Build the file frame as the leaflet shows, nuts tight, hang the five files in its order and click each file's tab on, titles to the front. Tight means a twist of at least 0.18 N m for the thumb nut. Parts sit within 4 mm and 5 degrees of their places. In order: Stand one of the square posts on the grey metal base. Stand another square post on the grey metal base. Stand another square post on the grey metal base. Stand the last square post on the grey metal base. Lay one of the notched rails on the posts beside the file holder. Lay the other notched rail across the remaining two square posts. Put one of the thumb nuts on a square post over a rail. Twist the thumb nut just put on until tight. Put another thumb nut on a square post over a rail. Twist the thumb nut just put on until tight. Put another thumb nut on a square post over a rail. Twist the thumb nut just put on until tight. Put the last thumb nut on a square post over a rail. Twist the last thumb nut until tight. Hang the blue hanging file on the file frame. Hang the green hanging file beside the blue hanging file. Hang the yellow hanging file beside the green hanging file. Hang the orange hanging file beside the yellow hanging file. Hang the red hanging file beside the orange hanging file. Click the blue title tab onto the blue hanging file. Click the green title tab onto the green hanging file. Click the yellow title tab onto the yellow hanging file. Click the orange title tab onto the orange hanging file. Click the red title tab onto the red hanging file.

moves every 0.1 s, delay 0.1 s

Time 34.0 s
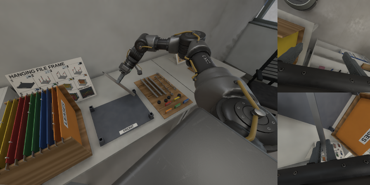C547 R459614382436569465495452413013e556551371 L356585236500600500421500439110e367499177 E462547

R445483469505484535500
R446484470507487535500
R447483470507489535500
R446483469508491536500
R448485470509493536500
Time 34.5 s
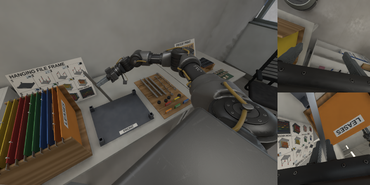C547 R432606367416528454540474412013e548570369 L356586236500600500421500439110e367499177 E462547

R455492475508497532500
R463501479506498527500
R478513488504500517500
R490520494502500508500
R497516499
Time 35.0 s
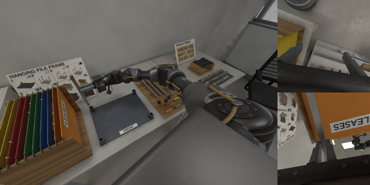C547 R416608358413501452548500413013e536586364 L356586236500600500421500439110e367499177 E462547

hold
R500500499
hold
hold
R501500501
R502500502
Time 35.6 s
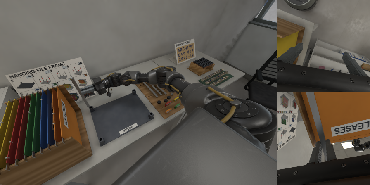C547 R416609358412500452548500412013e536587363 L356586236500600500421500439110e367499177 E462547

R504501502499500501500
R504501501
R504501501
R504500502
R503502502e503497501
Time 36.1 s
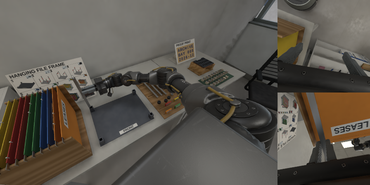C547 R418610359412499452548500412013e537588363 L356586236500600500421500439110e367499177 E462547

R502503501
R500504500
R500506500
R500506500
R501506500
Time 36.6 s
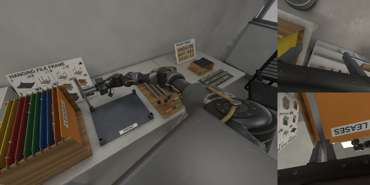C547 R418612360413499452548500413013e537588363 L356586236500600500421500439110e367499177 E462547

R500505500
R500505499
R500505499
R500505500
R500506500
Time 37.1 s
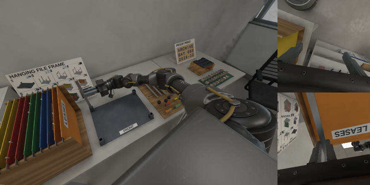C547 R418615359412499452548500412013e536589362 L356586236500600500421500439110e367499177 E462547

R500506500
R500505500
R500505500
R500505500
R501506500
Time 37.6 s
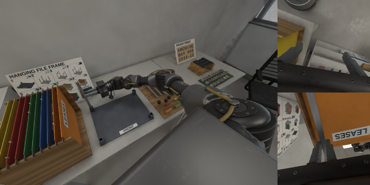C547 R418618360413499452548500413013e535591362 L356586236500600500421500439110e367499177 E462547

R501505500
R500505499
R500505499
R500506500
R500504500
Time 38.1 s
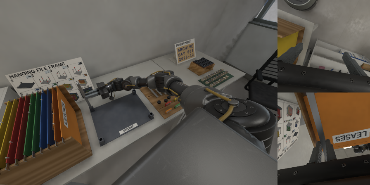C547 R418621360412499452548500412013e534593361 L356586236500600500421500439110e367499177 E462547

hold
hold
R500500500500500500521
hold
hold
hold
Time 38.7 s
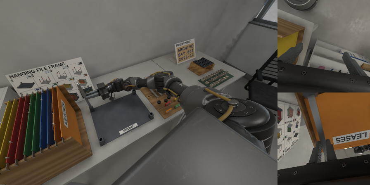C547 R418622360412499452548500412028e534593361 L356586236500600500421500439110e367499177 E462547

hold
hold
hold
hold
R512498506
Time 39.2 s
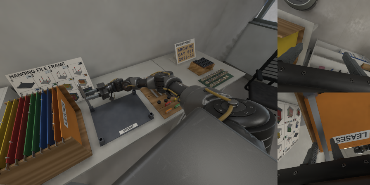C547 R418622360412499452548500412034e534593361 L356586236500600500421500439110e367499177 E462547

R525496513500500499500
R538496521499501495500
R545498526497501489500
R548503529494501480500
R547508529492502473500
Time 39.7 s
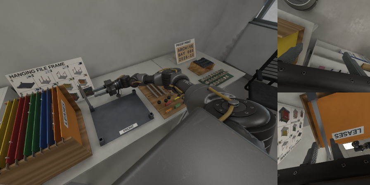C547 R434621368412507453547492412034e549585365 L356586236500600500421500439110e367499177 E462547

R545511527492504468500e524457512
R546512528492507466500e520454511
R546512529492509466500e514458508
R546512528493511467500
R546511528494512467500
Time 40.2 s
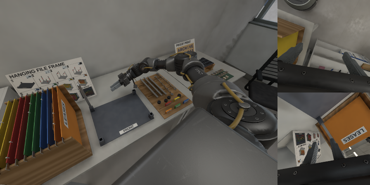C547 R457626383422547458523459412034e559565370 L356586236500600500421500439110e367499177 E462547

R546511528495514468500
R547511529497516469500
R548511530498518469500
R547510530499519470500
R548510530501521470500e489478501
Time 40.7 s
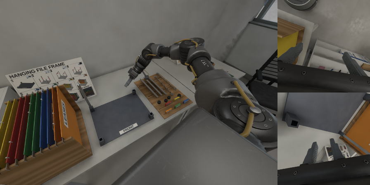C547 R481632397447580472473452416034e559553371 L356586236500600500421500439110e367499177 E462547

R548509530503522471500
R548508530504522472500
R548508530506523474500
R548508530507524475500
R541506526508520479500
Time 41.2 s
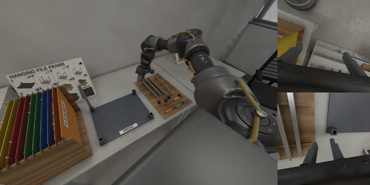C547 R506637412482598491426481435034e553548371 L356586236500600500421500439110e367499177 E462547

R530504520507515484500
R518502511505509490500
R506500504
hold
hold
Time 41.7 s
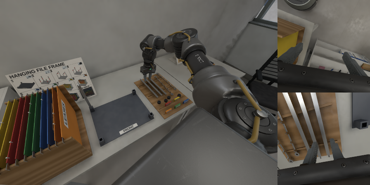C547 R517638418500600500414500450034e550548371 L356586236500600500421500439110e367499177 E462547

hold
R500514500
R500527501e493513500
R500537501
R499536501
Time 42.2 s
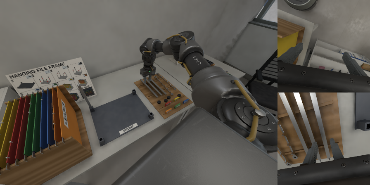C547 R516647419500600500414500449034e548552371 L356586236500600500421500439110e367499177 E462547

R500530500
R500521500
R500512500
hold
R501501500
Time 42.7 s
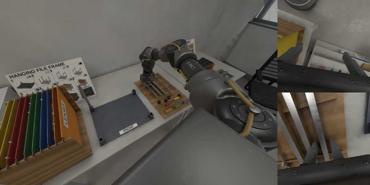C547 R516657419500600500414500449034e545559371 L356586236500600500421500439110e367499177 E462547

hold
hold
R500500500500500500466
hold
hold
hold
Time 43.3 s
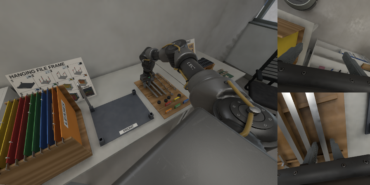C547 R517657419500600500414500449025e545559371 L356586236500600500421500439110e367499177 E462547

hold
hold
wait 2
R500486500
R500472500
R499456498500499501500
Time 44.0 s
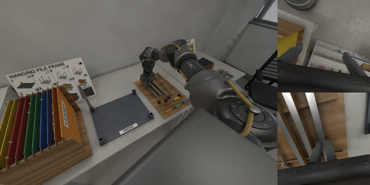C547 R517652418500600500414500449013e547556371 L356586236500600500421500439110e367499177 E462547

R496448493499498502500
R490446485497495505500e521466499
R484453475495491509500e525472497
R477463464494486513500e530479495
R473473456493483516500e531491495
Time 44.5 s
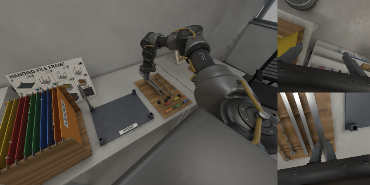C547 R512630412491600497419491442013e559542370 L356586236500600500421500439110e367499177 E462547

R470483451493482518500e532501495
R468486449494481520500e530503494
R467490447495481521500
R467489448496482521500
R467488448497482523500
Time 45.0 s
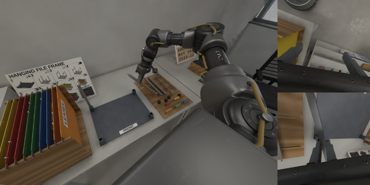C547 R496621387464591481449464422013e574543367 L356585236500600500421500439110e367498177 E462547

R468489448498483523500
R469488449499484524500
R468487449500484524500e513514495
R468487449502485525500e511515497
R468487448502486525500e506516497
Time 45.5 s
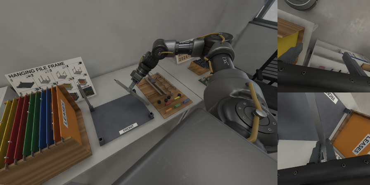C547 R480615362439572467490451413013e582551365 L356585236500600500421500439110e367499177 E462547

R469487449503488526500e504519498
R469486449504489526500
R470487449504490527500
R470486450505491527500
R470486450505492527500
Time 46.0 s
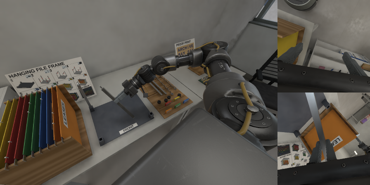C547 R465609337421544457527462412013e580561365 L356585236500600500421500439110e367499177 E462547

R470485449506494527500
R471486450506495527500e474534501
R472487451507497527500e469537499
R475495458506498524500
R481506467504499518500
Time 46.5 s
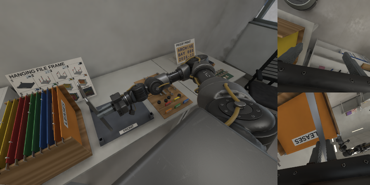C547 R449603310413508452548493412013e567579365 L356586236500600500421500439110e367499177 E462547

R489515480502500511500
R496520490501500505500
R500515498500500502500
R500506500
hold
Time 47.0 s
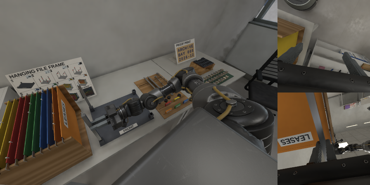C547 R446609305412500452548500412013e562589362 L356586236500600500421500439110e367499177 E462547

hold
hold
R500500500
R501502500
R500504500
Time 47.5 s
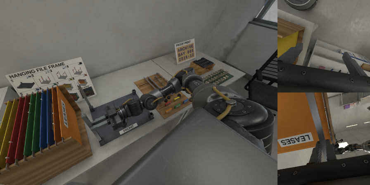C547 R446609305412500452548500412013e562589362 L356586236500600500421500439110e367499177 E462547

R500505500
R500505500
R500505499
R500506499
R500505499500500500500
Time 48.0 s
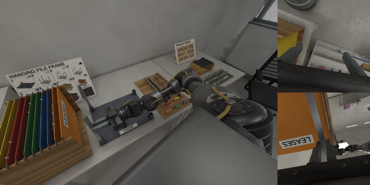C547 R446612305412500452548500412013e562591361 L356586236500600500421500439110e367499177 E462547

R500505500
R500505500
R500505500
R500505500
R500505500
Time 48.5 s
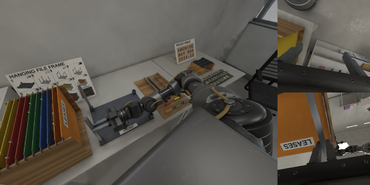C547 R446615305412500452548500412013e562592360 L356586236500600500421500439110e367499177 E462547

R500506500
R500505500
R500505499
R500505499
R500506500
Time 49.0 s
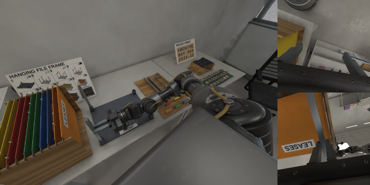C547 R446618305412500452548500412013e562594360 L356586236500600500421500439110e367499177 E462547

R500505500
R500505500
R500505500
R500506500
R500504499
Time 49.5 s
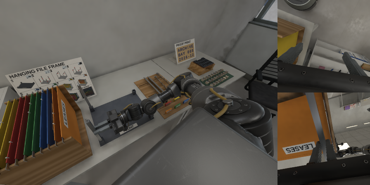C547 R446621305412500452548500412013e562595359 L356586236500600500421500439110e367499177 E462547

R500503499
hold
hold
R500500500500500500500
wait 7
R500500500500500500521
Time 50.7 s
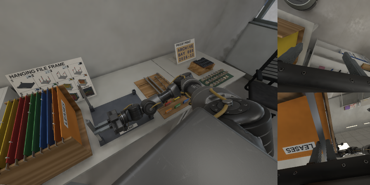C547 R446621305412500452548500412013e562595359 L356586236500600500421500439110e367499177 E462547

hold
hold
hold
hold
hold
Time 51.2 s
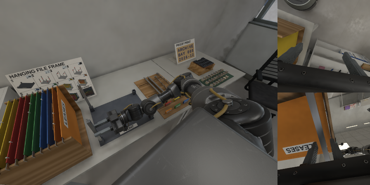C547 R446621305412500452548500412034e562595359 L356586236500600500421500439110e367499177 E462547

R512499506
R524499514500500499500
R535498525499500495500
R538498533497500491500
R536502540495501484500
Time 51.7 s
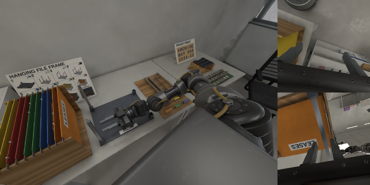C547 R458620314412505452548496412034e575587359 L356586236500600500421500439110e367499177 E462547

R532506545494502478500e530459504
R529509548493503474500
R527510549493504473500
R528510551493506472500
R529510552494508472500
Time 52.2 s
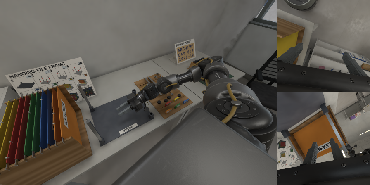C547 R475625340419539456531464412034e587569360 L356586236500600500421500439110e367499177 E462547

R529510551495509473500
R528510550495510473500e499478504
R528510550495511473500e494478506
R529510551496513474500e492480506
R529510551498514474500
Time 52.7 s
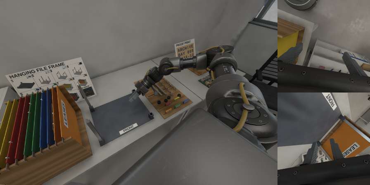C547 R488629363434566464498451413034e588558362 L356586236500600500421500439110e367499177 E462547

R530509552499514475500
R530509552499515475500
R530508551500516476500
R530508552501518476500
R531508553503519476500e469485511
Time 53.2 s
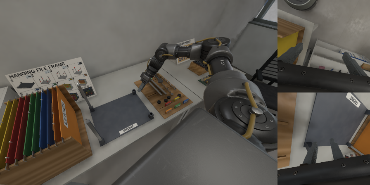C547 R504633389458588477455458421034e579552366 L356586236500600500421500439110e367499177 E462547

R530508552504519477500 Le500500500
R530506552505519478500
R531508552506519478500e459496509
R530504552507519479500e455493509
R526505544507517483500
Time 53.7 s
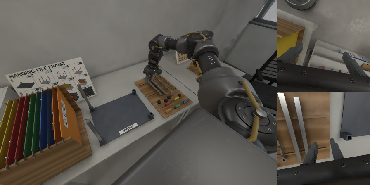C547 R520637414488599493421486440034e561548370 L356586236500600500421500439110e367499177 E462547

R519503534507513487500
R511501520505507492500
hold
hold
hold
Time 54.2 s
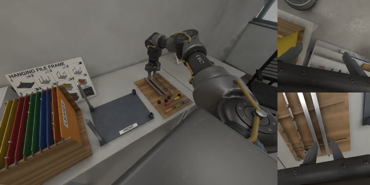C547 R525637423500600500414500450034e552549371 L356585236500600500421500439110e367499177 E462547

hold
hold
R500514500500500500492
R500527500
R501537500
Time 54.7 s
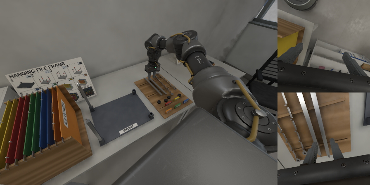C547 R525643423500600500414500449029e551552372 L356585236500600500421500439110e367499178 E462547

R500536501
R500531500
R499521500
R500511500
R500505500
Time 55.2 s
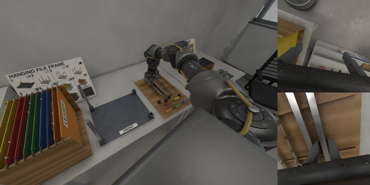C547 R525656423500600500414500450026e547561371 L356585236500600500421500439110e367499177 E462547

R500502500
hold
R500500500500500500474
hold
hold
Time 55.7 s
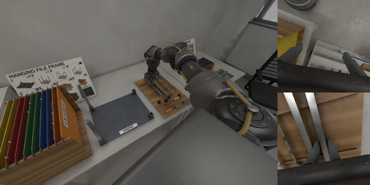C547 R525656423500600500414500450014e547562371 L356585236500600500421500439110e367499177 E462547

hold
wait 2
R500486500
R500470500
R499454499500499501500e515467501
R498447497499497503500e516464500
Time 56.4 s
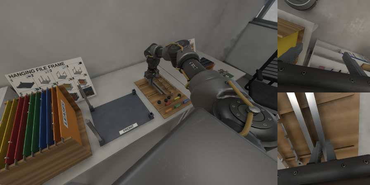C547 R525646423499600500414500449013e550555371 L356586236500600500421500439110e367499177 E462547

R492444494496491509500e517466500
R486448490494485515500e517472497
R481461487492479520500
R478473485492476523500
R477481484493476526500
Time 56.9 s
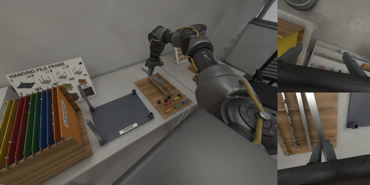C547 R518624419475596488434474429013e558543371 L356586236500600500421500439110e367499177 E462547

R477484484495476528500
R478485485498477529500
R478485484500478530500
R478485484501480531500
R478484485502481532500
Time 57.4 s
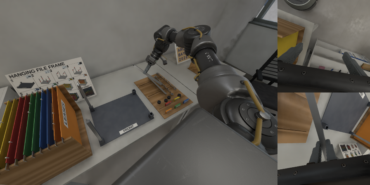C547 R508617411444577470481452414013e563546370 L356586236500600500421500439110e367499177 E462547

R479484486504483532500
R479483486505485533500
R480483485506488534500
R480482485507489535500
R481482487508492535500
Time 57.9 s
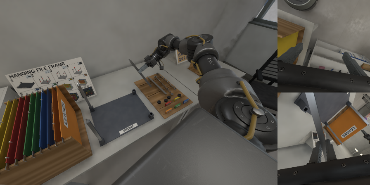C547 R497608404420541456530464412013e569557369 L356586236500600500421500439110e367499177 E462547

R481484487509494534500
R485492489508496531500
R488500491507498527500
R493512494504499517500
R497519497502500508500
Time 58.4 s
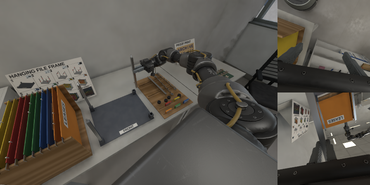C547 R489605398413502451549499413013e571573366 L356586236500600500421500439110e367499177 E462547

R499515499
hold
hold
hold
hold
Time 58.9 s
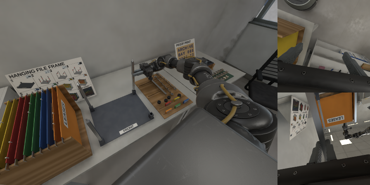C547 R488609398413500452548500413013e569576365 L356586236500600500421500439110e367499177 E462547

R500501500
R500502501
R500503500
R500504500
R501505500
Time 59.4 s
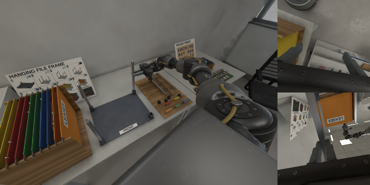C547 R488610398413500451549500413013e568576365 L356586236500600500421500439110e367499177 E462547

R501505500
R500505500
R500506500
R500506500
R500505500
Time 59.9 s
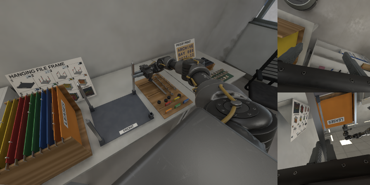C547 R489613398413500452548500413013e567578365 L356586236500600500421500439110e367499177 E462547

R500505500
R500505499
R500505499
R500505500
R500506500
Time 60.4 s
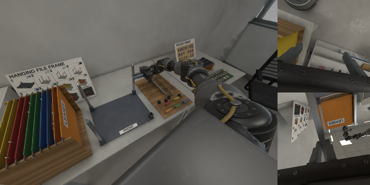C547 R489616398413500451549500413013e565579365 L356586236500600500421500439110e367499177 E462547

R500506500
R500506500
R500505500
R500505500
R500505500
